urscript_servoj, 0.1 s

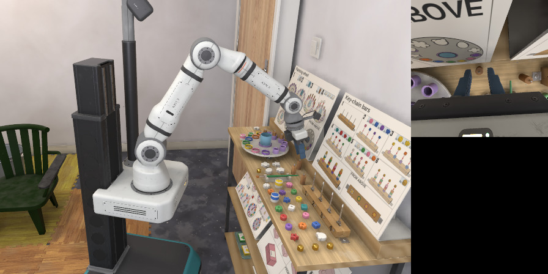R joints -16 22 101 2 37 -3, 648 181 74, 30 9 -95, 31 -95 0, 30. Torso joints 290. Base. Camera 473 -1038 655, -16 90 -41, 98 18 2
servoj([-0.2733, 0.3901, 1.7569, 0.0350, 0.6528, -0.0597])
rq_move(185)
set_torso([0.290])
set_base([0.000, 0.000, 0.0000])

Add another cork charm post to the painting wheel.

servoj([-0.2733, 0.4006, 1.7679, 0.0359, 0.6314, -0.0611])
set_base([0.000, 0.000, 0.0001])
